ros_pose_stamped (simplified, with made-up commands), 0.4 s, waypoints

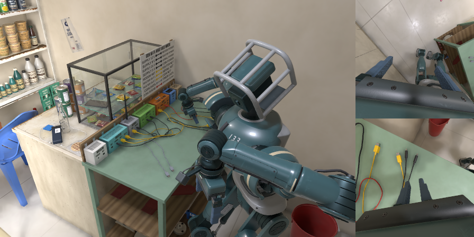R 26 -596 867, -42 3 -91, 8 100 0, 23. L 307 281 1174, 0 0 -100, 0 -100 0, 110. Base. Camera 542 783 1800, -23 -81 -53, -96 27 2
right_pose: {position: {x: 0.0259, y: -0.5962, z: 0.8669}, orientation: {x: -0.038, y: -0.975, z: -0.006, w: 0.217}}
right_gripper: {position: 0.0228}
left_pose: {position: {x: 0.3070, y: 0.2809, z: 1.1741}, orientation: {x: 1.000, y: 0.000, z: 0.000, w: 0.000}}
left_gripper: {position: 0.1100}
base: {forward: 0.0000, left: 0.0000, turn_left: 0.000}

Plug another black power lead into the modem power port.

right_pose: {position: {x: -0.0581, y: -0.6148, z: 0.8548}, orientation: {x: -0.157, y: -0.964, z: -0.033, w: 0.214}}
left_pose: {position: {x: 0.3073, y: 0.2807, z: 1.1741}, orientation: {x: 1.000, y: 0.000, z: 0.000, w: 0.000}}
base: {forward: -0.0002, left: -0.0001, turn_left: 0.000}
